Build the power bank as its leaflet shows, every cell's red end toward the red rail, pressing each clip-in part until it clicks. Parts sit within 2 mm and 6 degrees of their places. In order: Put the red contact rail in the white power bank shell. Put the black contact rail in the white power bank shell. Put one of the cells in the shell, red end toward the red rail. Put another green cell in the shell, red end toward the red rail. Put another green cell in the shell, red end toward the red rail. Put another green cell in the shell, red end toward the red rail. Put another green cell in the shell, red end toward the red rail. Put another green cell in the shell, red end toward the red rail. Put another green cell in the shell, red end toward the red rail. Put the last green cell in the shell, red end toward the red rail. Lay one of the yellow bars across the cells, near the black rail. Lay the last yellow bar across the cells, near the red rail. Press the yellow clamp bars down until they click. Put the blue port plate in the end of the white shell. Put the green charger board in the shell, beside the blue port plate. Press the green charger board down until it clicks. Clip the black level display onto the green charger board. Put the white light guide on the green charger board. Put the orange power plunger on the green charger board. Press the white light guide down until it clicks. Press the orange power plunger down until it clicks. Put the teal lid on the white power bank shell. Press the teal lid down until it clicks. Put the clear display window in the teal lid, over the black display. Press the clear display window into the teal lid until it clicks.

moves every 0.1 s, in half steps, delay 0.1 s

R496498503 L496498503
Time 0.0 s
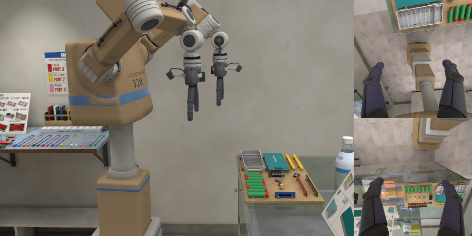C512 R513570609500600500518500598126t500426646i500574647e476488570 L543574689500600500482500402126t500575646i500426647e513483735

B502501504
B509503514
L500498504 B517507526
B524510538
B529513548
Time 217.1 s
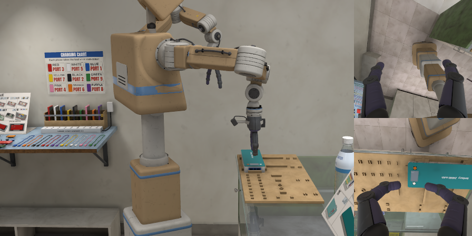C512 R570619650500600501508499600047t500468631i500531631e557529603 L545574797500600500535500406126t500575646i500426647e496484818

R476446475e479464479
R478454476e479472479
R482466482e485480486
R489480490
hold
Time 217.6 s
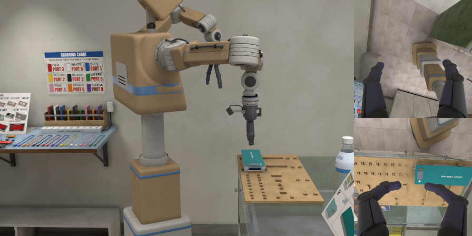C512 R566608644501600501508499600046t500468630i500531631e552520597 L545574797500600500535500406126t500575646i500426647e497484819

hold
hold
hold
hold
hold
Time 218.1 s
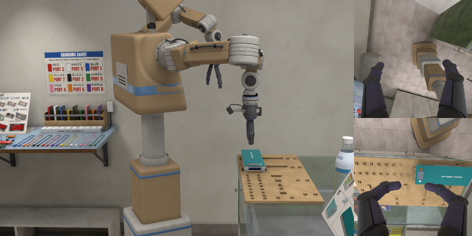C512 R566608644500600500508500600046t500468630i500531631e551520597 L545574797500600500535500406126t500575646i500426647e497484819

hold
hold
hold
hold
hold
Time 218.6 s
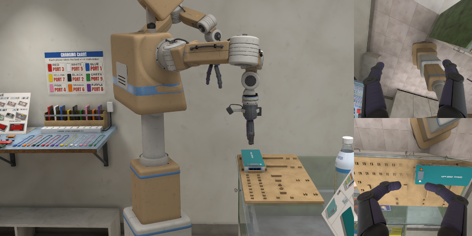C512 R566608644500600500508500600046t500468630i500531631e551520597 L545574797500600500535500406126t500575646i500426647e497484819

done
